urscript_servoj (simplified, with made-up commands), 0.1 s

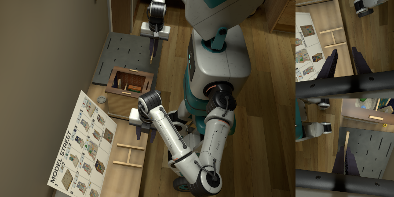R joints 123 43 -97 129 118 -88 3, 301 -145 247, 0 -1 -100, 99 -15 0, 5. L joints 97 76 -73 128 106 -107 -45, 324 313 232, 0 0 -100, -98 18 0, 42. Torso joints 358. Base. Camera 360 806 1207, -3 -57 -82, -100 -3 6
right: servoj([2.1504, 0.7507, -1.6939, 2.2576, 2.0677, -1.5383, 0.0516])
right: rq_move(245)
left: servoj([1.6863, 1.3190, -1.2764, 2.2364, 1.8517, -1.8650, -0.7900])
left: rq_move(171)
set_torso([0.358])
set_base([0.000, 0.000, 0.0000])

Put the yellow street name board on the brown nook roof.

right: servoj([2.1476, 0.5576, -1.6720, 2.1494, 2.0905, -1.4896, 0.1327])
right: rq_move(254)
left: servoj([1.6870, 1.3205, -1.2754, 2.2357, 1.8540, -1.8650, -0.7916])
set_torso([0.357])
set_base([0.000, 0.000, -0.0001])
